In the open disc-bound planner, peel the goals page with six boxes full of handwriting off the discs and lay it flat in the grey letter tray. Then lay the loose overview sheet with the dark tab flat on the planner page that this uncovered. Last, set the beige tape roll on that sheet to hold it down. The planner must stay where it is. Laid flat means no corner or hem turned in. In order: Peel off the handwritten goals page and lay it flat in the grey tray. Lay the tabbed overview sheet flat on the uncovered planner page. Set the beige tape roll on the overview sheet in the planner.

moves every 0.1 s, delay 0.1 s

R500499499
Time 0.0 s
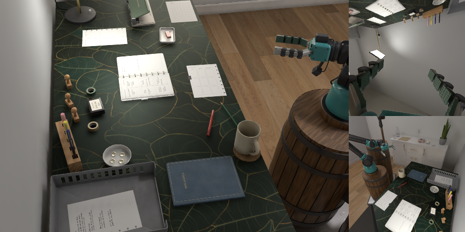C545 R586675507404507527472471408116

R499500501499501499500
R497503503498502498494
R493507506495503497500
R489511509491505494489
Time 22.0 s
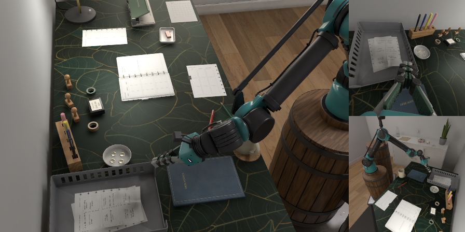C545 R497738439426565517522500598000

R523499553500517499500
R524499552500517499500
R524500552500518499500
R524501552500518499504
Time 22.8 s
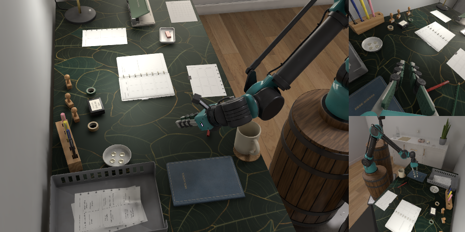C545 R518739486446567550568501573015

R524505552500518499500
R524505551500518499503
R524504551500517499500
R525503552500517499500
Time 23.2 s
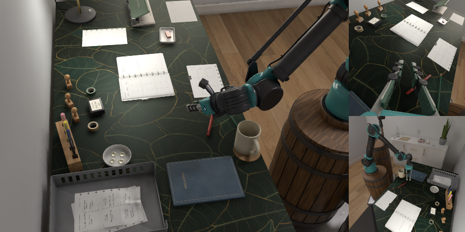C545 R529741508460568561584500554022

R525504551499517500500
R524507550499517500503
R523515547500516499500
R521524543500515499500
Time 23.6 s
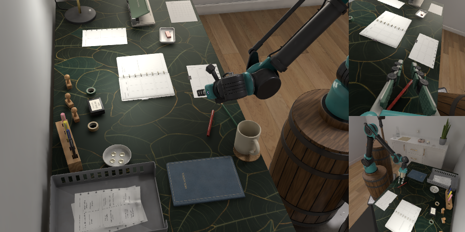C545 R539744530476569568595501532025

R519530537500512500500
R516531530500510500500
R511523520500507500500
R507514512500504499500
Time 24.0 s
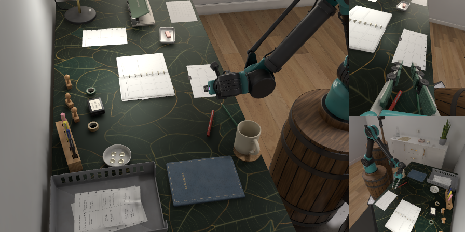C545 R546755543487569571598501517025

R504506506
hold
hold
hold
R500503503
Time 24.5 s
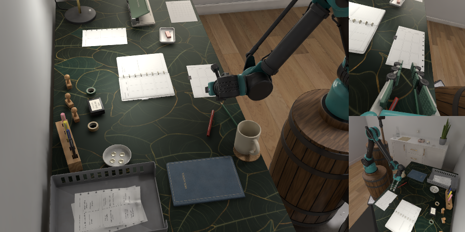C545 R548760546490569571599500514025

R500508506
R500512509
R500513510
R500512508
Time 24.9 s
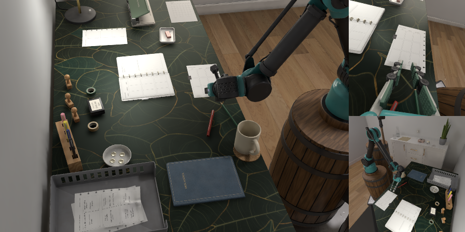C545 R547764549490569571599500514025

R501510504
R501508501
R501506501500501500494
R500504500
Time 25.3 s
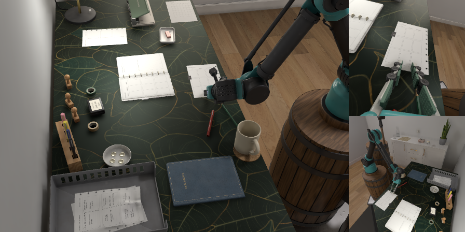C545 R547768551490569572599500514025

R500504499499500500490
R501504498499500500490
R501504497499500500490
R501504497498500500490
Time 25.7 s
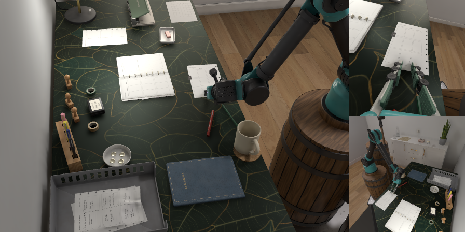C545 R547768550490568572599500513017

R501504497498500500492
R501504496498500500492
R501504496498500500492
R501504497
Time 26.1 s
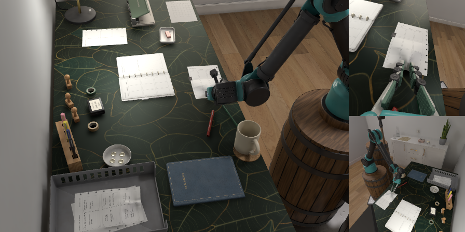C545 R547768549490569572599500513013

R500503498499500500495
R500503498
hold
hold
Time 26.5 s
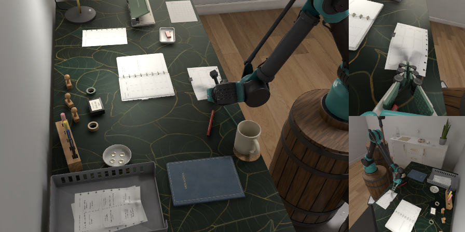C545 R547768548490568572599500513002

hold
R500496500
R500488501
R501477504
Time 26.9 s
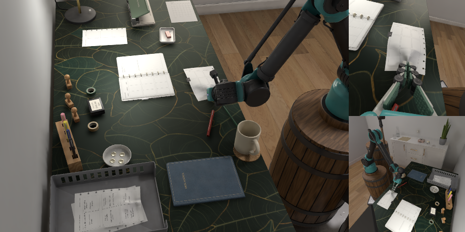C545 R547766548490569572599500513002

R501468505
R500459508
R500454511
R500453512
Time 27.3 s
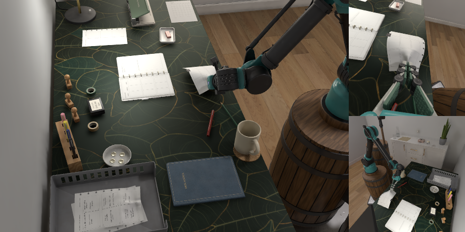C545 R547753551491570571599500513002

R499456512
R499467509
R500479506
R501489503
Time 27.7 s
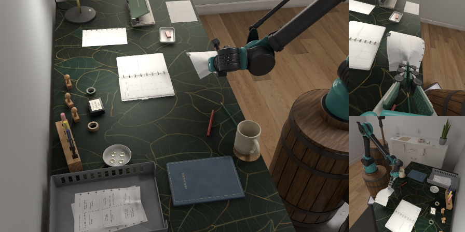C545 R546737555491570571599500513002

hold
hold
hold
hold
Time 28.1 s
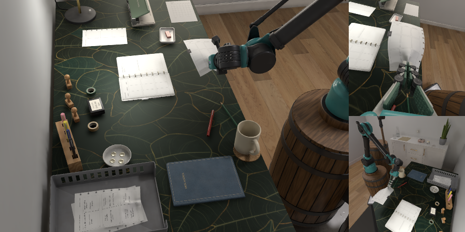C545 R546736556490569571599500513002

hold
hold
R498498500500498500500
R495498501500495500500
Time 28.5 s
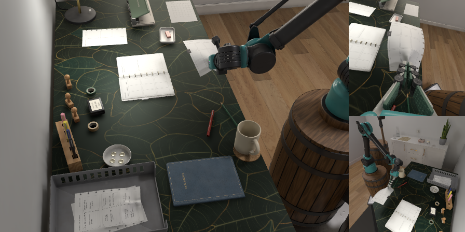C545 R546736556490569571599500514002

R490498503500491500500
R485498504500486500500
R481497505500483501500
R480497505500482501500
